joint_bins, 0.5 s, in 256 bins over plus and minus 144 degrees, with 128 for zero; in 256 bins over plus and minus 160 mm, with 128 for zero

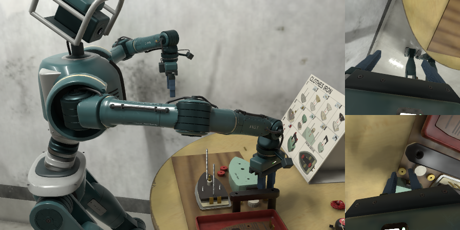R joints 93 28 -115 66 103 -69 91, 574 -215 821, 0 0 -100, -84 -54 0, 31. L joints 95 73 -77 126 -78 104 -126, 341 297 1009, 0 1 -100, 0 -100 -1, 110. Torso joints 352. Base. Camera 203 -1235 1467, 9 93 -35, 99 -10 -4

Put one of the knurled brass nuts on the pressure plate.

126 127 128 127 127 129 128 72 128 128 128 128 128 128 128 255 128 128 128 128
